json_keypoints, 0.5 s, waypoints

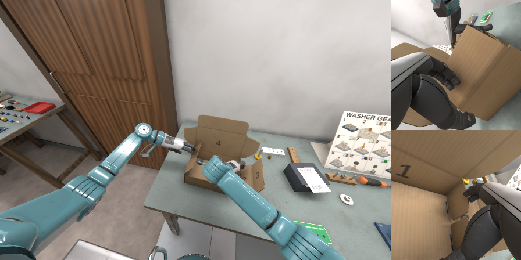R 461 -59 62, 1 -7 -100, 77 -63 5, 96, tips 15 -35 106, 21 128 109, 4 128 110. L 523 160 105, 33 -37 -87, 4 93 -38, 55, tips 15 -12 124, 21 -81 125, 4 -82 125. Base. Head 13 42. Camera 127 19 632, 72 17 -67, 23 -97 0
{"right": {"points": [459.8, -51.0, 181.5, 416.2, -22.4, 58.8, 506.1, -95.6, 64.7], "thumb": [15.0, -35.1, 106.4], "index": [21.0, 128.0, 109.1], "middle": [4.0, 128.2, 110.4]}, "left": {"points": [484.1, 204.5, 209.8, 525.0, 194.9, 91.3, 522.0, 125.5, 119.6], "thumb": [14.7, -11.6, 124.1], "index": [21.1, -81.0, 125.0], "middle": [4.1, -82.3, 125.0]}, "base": [0.0, 0.0, 0.000], "head": [0.230, 0.739]}

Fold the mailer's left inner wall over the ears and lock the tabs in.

{"right": {"points": [463.2, -52.5, 173.8, 416.8, -22.8, 52.5, 506.2, -96.6, 55.7], "thumb": [20.1, -34.1, 107.4], "index": [22.0, 120.8, 113.6], "middle": [5.0, 127.9, 110.5]}, "left": {"points": [483.4, 161.6, 165.7, 523.6, 146.2, 49.7, 521.3, 90.3, 72.0], "thumb": [14.8, -20.7, 124.2], "index": [20.7, -73.7, 124.8], "middle": [4.1, -74.5, 125.0]}}
